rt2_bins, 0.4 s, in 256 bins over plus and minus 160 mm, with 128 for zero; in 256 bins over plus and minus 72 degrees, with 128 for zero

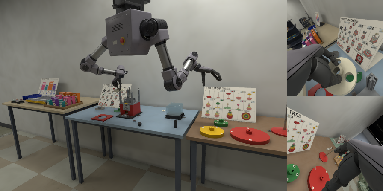R 480 -353 354, 5 -39 -92, 70 -64 30, 96, tips 15 -12 123, 26 105 124, 5 106 125, -16 106 122, -40 102 103. L 230 502 269, 22 4 -97, 18 -98 0, 14, tips 14 -28 124, 22 -69 126, 5 -45 63, -12 -43 56, -28 -40 51. Base. Camera -741 -953 524, 66 73 -20, 74 -67 -4

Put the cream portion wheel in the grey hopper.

0 128 128 128 128 128 128 0 128 128 128 128 128 128 128 128 128 128 128 128 128 128 128 146 82 173 128 128 127 254 129 127 128 128 128 128 128 128 128 128 128 128 128 127 128 128 128 128
